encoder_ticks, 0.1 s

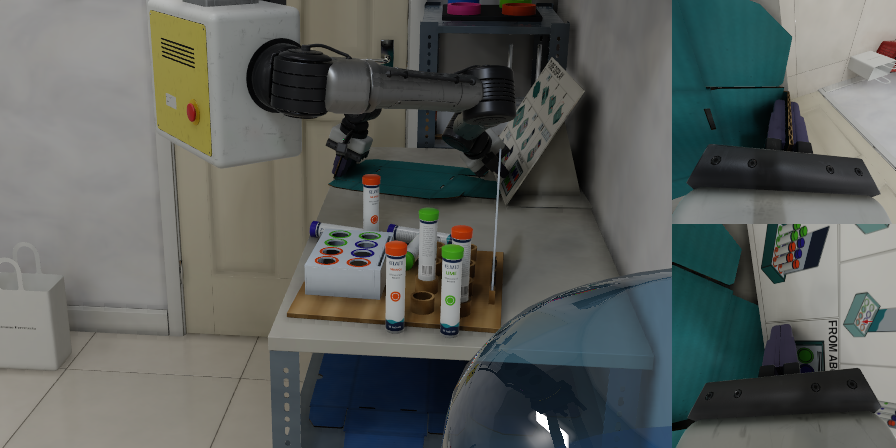R joints 84 12 -113 76 33 -51 27, 690 -19 910, 75 8 -65, 63 -37 68, 0. L joints 83 46 -111 110 79 -87 -80, 427 271 879, -18 29 -94, -52 78 34, 3. Torso joints 359. Base. Camera -741 -1607 1528, 49 80 -34, 85 -53 0
3000,2189,757,2914,2420,1470,2357,0,2997,2572,782,3299,2951,1058,1139,3,359,0,0,2048

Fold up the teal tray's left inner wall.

3000,2149,753,2876,2429,1469,2360,5,3000,2571,782,3289,2957,1054,1124,22,360,0,0,2048
